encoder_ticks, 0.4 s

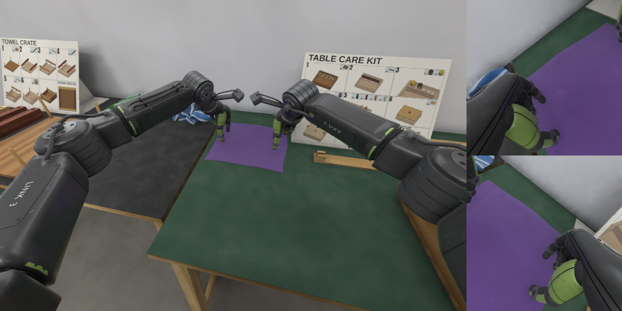R joints 92 6 -86 53 -114 65 -130, 676 8 36, -1 10 -100, 100 6 0, 31, tips 15 15 124, 15 78 125, 7 44 74, -10 40 66, -22 39 60. L joints 90 31 -82 64 72 -63 34, 681 183 36, -2 -10 -99, -100 6 1, 31, tips 15 -15 124, 15 -79 125, 6 -43 74, -10 -40 66, -22 -39 60. Torso joints 234. Base. Camera 107 20 414, 76 18 -63, 22 -97 0
3098,2116,1074,2650,746,2793,568,31,15,15,124,15,78,125,7,44,74,-10,40,66,-22,39,60,3073,2395,1116,2772,2866,1328,2438,31,15,-15,124,15,-79,125,6,-43,74,-10,-40,66,-22,-39,60,234,0,0,2048

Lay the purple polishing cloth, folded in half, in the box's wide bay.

3080,2118,1066,2651,736,2774,574,31,15,15,124,15,79,125,7,44,75,-10,40,67,-21,39,60,3055,2395,1113,2775,2850,1348,2446,31,15,-15,124,15,-78,125,6,-43,74,-10,-40,66,-21,-39,60,234,0,0,2048
